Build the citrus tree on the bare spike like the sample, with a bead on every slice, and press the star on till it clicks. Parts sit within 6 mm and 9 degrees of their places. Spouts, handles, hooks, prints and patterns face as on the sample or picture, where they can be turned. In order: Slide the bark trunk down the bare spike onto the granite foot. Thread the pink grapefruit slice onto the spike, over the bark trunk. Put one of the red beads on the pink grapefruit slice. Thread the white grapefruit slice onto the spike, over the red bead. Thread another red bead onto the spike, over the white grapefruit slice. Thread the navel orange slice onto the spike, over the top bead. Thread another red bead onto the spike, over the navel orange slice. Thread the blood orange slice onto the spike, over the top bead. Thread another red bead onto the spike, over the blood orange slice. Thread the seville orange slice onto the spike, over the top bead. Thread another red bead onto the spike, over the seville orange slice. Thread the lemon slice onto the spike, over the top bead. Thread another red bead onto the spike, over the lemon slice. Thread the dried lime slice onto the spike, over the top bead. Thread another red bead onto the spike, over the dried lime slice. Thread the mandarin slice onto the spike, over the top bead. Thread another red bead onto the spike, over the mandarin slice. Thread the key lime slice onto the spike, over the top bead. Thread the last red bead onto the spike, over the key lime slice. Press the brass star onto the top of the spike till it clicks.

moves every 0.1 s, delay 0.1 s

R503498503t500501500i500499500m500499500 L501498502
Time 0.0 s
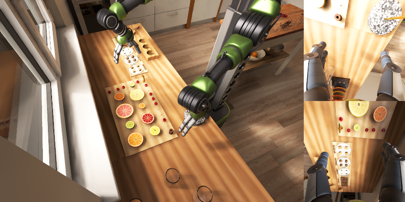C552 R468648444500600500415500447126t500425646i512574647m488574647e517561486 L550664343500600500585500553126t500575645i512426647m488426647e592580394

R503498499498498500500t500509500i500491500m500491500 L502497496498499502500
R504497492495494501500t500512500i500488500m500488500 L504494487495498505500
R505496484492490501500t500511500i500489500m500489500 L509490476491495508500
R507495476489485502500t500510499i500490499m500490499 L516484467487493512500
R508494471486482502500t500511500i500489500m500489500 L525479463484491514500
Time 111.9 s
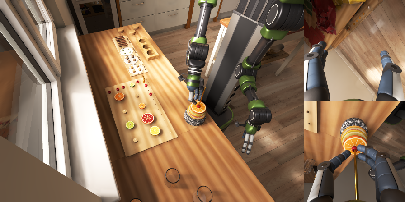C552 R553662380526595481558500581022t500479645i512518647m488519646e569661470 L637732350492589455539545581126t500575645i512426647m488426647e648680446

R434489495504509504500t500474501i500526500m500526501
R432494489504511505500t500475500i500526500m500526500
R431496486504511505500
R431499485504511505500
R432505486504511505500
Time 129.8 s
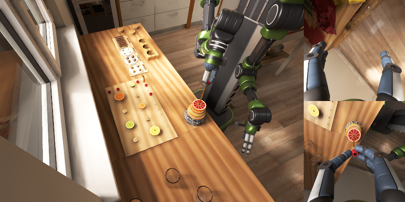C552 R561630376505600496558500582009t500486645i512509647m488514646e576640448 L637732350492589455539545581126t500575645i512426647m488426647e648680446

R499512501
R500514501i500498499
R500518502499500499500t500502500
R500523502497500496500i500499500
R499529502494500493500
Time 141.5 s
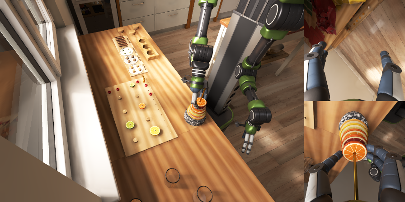C552 R561665376526595481557500582054t500464645i512535646m488535646e573662469 L637732350492589455539545581126t500575645i512426647m488426647e648680446

R497489504t500498500i500502500m500502500
R493482506t500497500i500503500m500503500
R493483507t500496500i500505500m500505500
Rt500494500i500507500m500507500
hold
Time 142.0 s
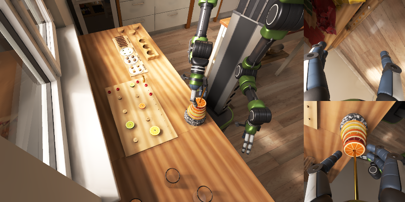C552 R559661377526595481558500582061t500460645i512538646m488539646e572661468 L637732350492589455539545581126t500575645i512426647m488426647e648680446

Rt500496500
hold
R500499501
R499499502t500505500i500495500m500495500
R491499508t500512500i500488500m500488500
R480500515500501500500t500512500i500488500m500488500
R466504524501503501500t500512500i500488500m500488500
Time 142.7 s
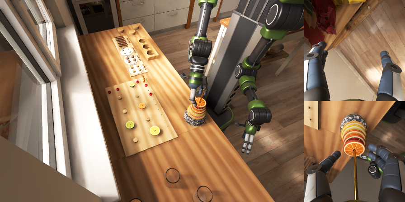C552 R558660378526595481557500582063t500460645i512539646m488539646e571660468 L637732350492589455539545581126t500575645i512426647m488426647e648680446

R456509531502505502500t500502500i500499500m500499500
R450516535504509503500t500505499i500497500m500497500
R447521536506512504500t500501500i500500501m500499500
R447526536507515505500t500504500i500497500m500497500
R446528536508516506500m500497500
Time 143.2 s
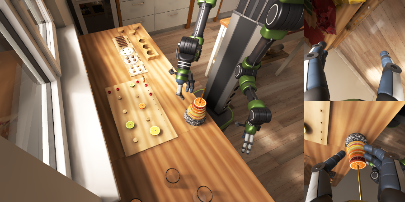C552 R542664388522596483564499577043t500470645i512530646m488530646e566664474 L637732350492589455539545581126t500575645i512426647m488426647e648680446

R446529536508516506500m500498500
R446529536508516506500t500504499i500496499m500496499
R447529535507516506500t500501500i500499500m500499500
R448528535507516506500t500504499i500497499m500497499
R450526533507515505500t500500501i500500501m500500501
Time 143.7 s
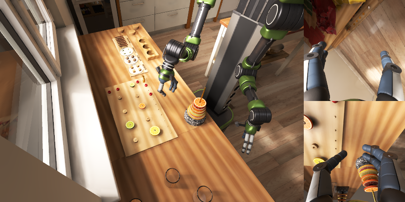C552 R519676402512599489580497560036t500474645i512527646m488527646e562668483 L637732350492589455539545581126t500575645i512426647m488426647e648680446

R454524531507514505500t500499501
R461521526506512504500i500500501
R468518522505510504500
R475513517503508503500t500499500
R482509513502505503500
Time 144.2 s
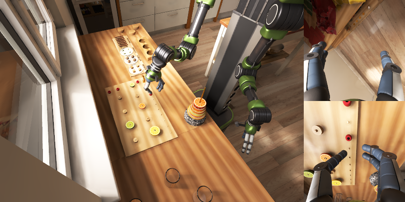C552 R504685412505600496588497546036t500473646i512526647m488527647e560668486 L637732350492589455539545581126t500575645i512426647m488426647e648680446

R489505508501503502500
hold
hold
hold
hold
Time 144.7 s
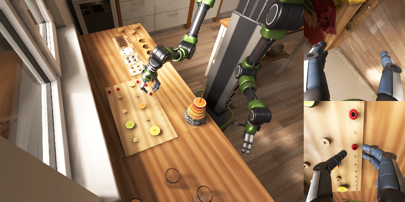C552 R499687415503600497591499542037t500473646i512526647m488527647e559669487 L637732350492589455539545581126t500575645i512426647m488426647e648680446

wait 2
R501510502t500506500i500494500m500494500
R501519502
R501524502m500494500
R501520501t500506500i500494500m500494500
R501513501t500506500i500494500m500494500
Rt500506500i500494500m500494500
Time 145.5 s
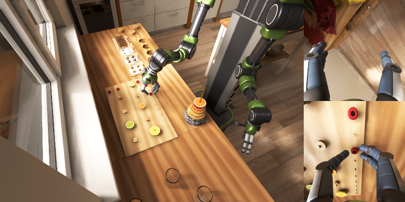C552 R499693415503600498591498542024t500479646i512520647m488520647e560670489 L637732350492589455539545581126t500575645i512426647m488426647e648680446

Rt500506500i500494500m500494500
Rt500506500i500494500m500494500
Rt500506500i500494500m500494500
Rt500501499i500494499m500499499
Rt500504499i500498500m500497499
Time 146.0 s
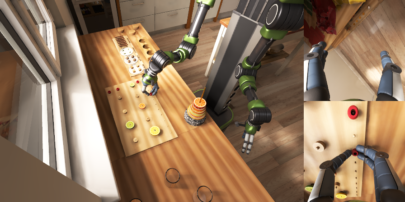C552 R499695415502600497591499542011t500485647i512512647m488514648e561670489 L637732350492589455539545581126t500575645i512426647m488426647e648680446

R501499501t500507497i500497499m500494498
R501489501t500510496i500496498m500492497
R503476500
R510460494500498500500
R520450488500495500500
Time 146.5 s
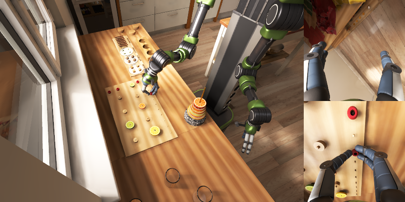C552 R499693415503600497591499542008t500487645i512510647m488513647e560670489 L637732350492589455539545581126t500575645i512426647m488426647e648680446

R531446481500491500500t500507498
R539447477500489499500
R544448473499488499500
R547449472499487499500
R547450472499487499500
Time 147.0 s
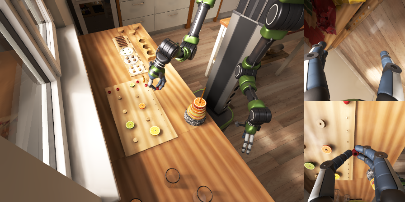C552 R510673408503600497586499551008t500487646i512510647m488514647e560666480 L637732350492589455539545581126t500575645i512426647m488426647e648680446

R547450472499487499500
R547450472499487500500
R547450472499487500500
R548450472499487500500
R548450472499487499500
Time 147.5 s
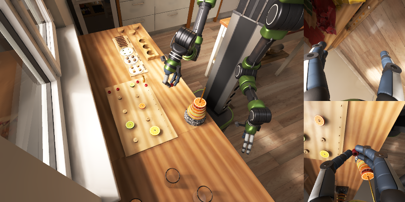C552 R530653396504600497575499567008t500487646i512510647m488514647e564656465 L637732350492589455539545581126t500575645i512426647m488426647e648680446

R547450472499487499500
R547451472499487499500
R546456472499488499500
R545464473499490499500
R541474476499493500500
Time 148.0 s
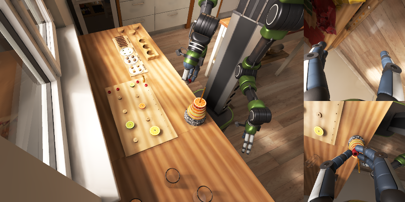C552 R546636385505600497563499577008t500487646i512510647m488514647e568646454 L637732350492589455539545581126t500575645i512426647m488426647e648680446

R537484479499495500500
R529492484
R522497488
R513499493
R507499497
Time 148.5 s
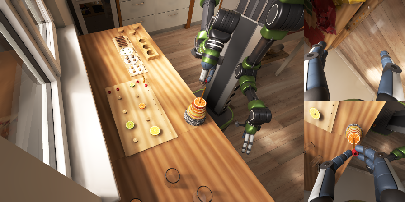C552 R560630377506600497558500582008t500487646i512510647m488514647e575640448 L637732350492589455539545581126t500575645i512426647m488426647e648680446

hold
hold
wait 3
R499503501t500506498
R498507500t500505498m500493497
R498510500i500497499m500494498
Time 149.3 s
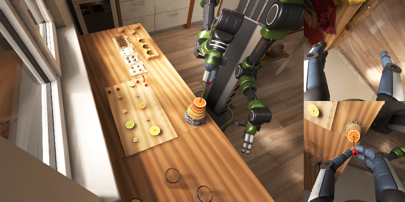C552 R561630376506600496558500582008t500487646i512510647m488514647e576640448 L637732350492589455539545581126t500575645i512426647m488426647e648680446

R499511501
R500513501i500498499
R500516502t500505499
R500520502498500497500t500504499
R499524502496500494500
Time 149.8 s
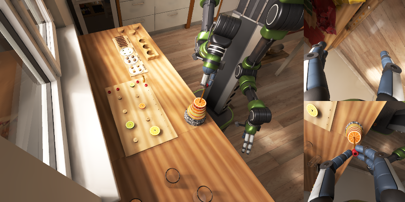C552 R561635375506600496558500582009t500486646i512511647m488514647e576643450 L637732350492589455539545581126t500575645i512426647m488426647e648680446

R499532503492500490500
R498540503490500487500
R499547503489500485500
R498549503490500486500
R500545502493500490500m500495498
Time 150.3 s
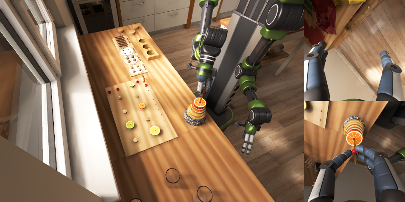C552 R560649376520597486558500582009t500486646i512511646m488513647e572655461 L637732350492589455539545581126t500575645i512426647m488426647e648680446

R500537502
R501525502
R501513502499500499500
hold
hold
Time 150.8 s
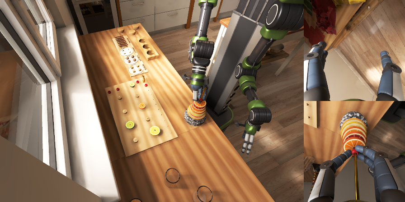C552 R560661376526595482558500582009t500486646i512510646m488513647e572660467 L637732350492589455539545581126t500575645i512426647m488426647e648680446

R500500501
hold
Rt500504499i500499500m500497499
R501498501t500501500m500499500
R500495502t500499500i500501500m500501500
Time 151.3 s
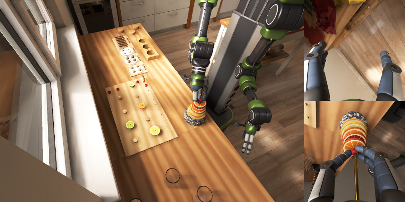C552 R560661376526595482558500582009t500486646i512511646m488513647e572660467 L637732350492589455539545581126t500575645i512426647m488426647e648680446

R497487506t500498500i500502500m500502500
R491477510t500497500i500504500m500504500
R477467515500501501500t500496500i500505500m500504500
R464460515501502501500t500488499i500512500m500512499
R454458504502504502500t500482499i500519500m500518499
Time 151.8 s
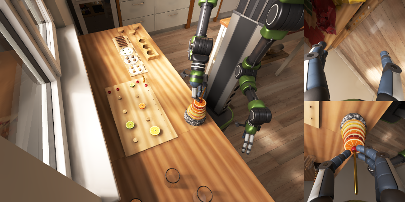C552 R558656378526595481558500582016t500482647i512514646m488516647e571659466 L637732350492589455539545581126t500575645i512426647m488426647e648680446

R450457490503507503500t500477499i500525500m500524499
R449459477503509504500t500479499i500524500m500522500
R449459469504510504500i500516500
R449460466504510504500t500493500m500507500
R448460465504510505500
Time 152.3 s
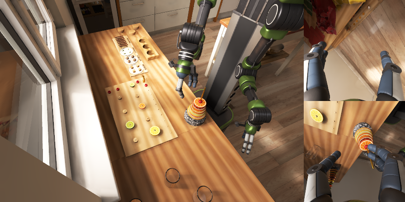C552 R539641374522596483564499576070t500456645i512542647m488543647e561646456 L637732350492589455539545581126t500575645i512426647m488426647e648680446

R447463465503510505500
R447471465503510505500
R452494468503509505500
R458521473502508504500
R469546481
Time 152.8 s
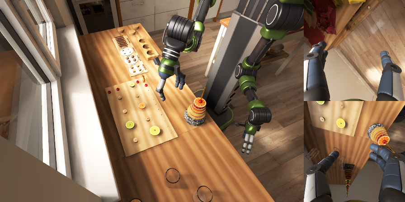C552 R519628360514598486574499567075t500453646i512545647m488545647e552622445 L637732350492589455539545581126t500575645i512426647m488426647e648680446

R479562488
R486570494
R489574496
R490574497
R490573497
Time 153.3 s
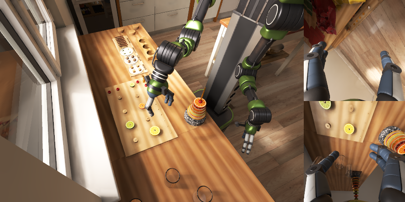C552 R510650354512598487577499564075t500453646i512545647m488545647e551624446 L637732350492589455539545581126t500575645i512426647m488426647e648680446

R491569498
R492564499
R493555499
R494546499
R496535500
